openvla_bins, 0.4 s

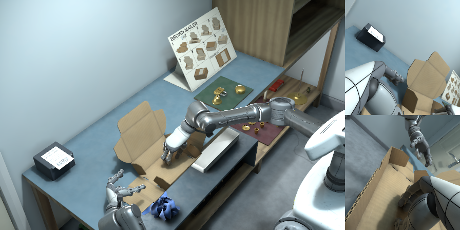R 5 181 1765, -12 67 73, -78 40 -49, 24, tips 16 35 132, 25 77 134, 7 74 134, -11 44 69. L -156 245 1591, 62 -35 70, 78 31 -54, 96, tips 10 4 134, 25 -107 137, 7 -109 135, -11 -44 72. Base. Camera 1289, -2 -77 -64

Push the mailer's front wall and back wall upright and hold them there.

128 128 128 128 128 128 93 128 128 128 128 129 129 128 128 128 128 128 128 136 91 155 120 135 110 167 130 117 128 128 136 128 128 139 128 128 128 128 128 128 128
